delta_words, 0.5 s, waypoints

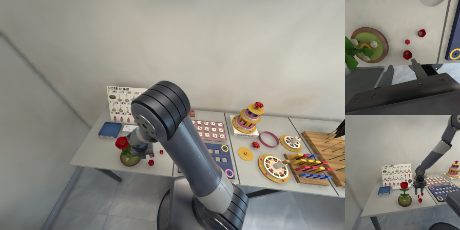R -158 700 263, 0 100 -1, 99 0 14, 50. Base. Head 6 50. Camera 824, 0 77 64, 100 0 0

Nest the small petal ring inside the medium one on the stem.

R right 17 down 63 away 6 ccw 1 B500500500
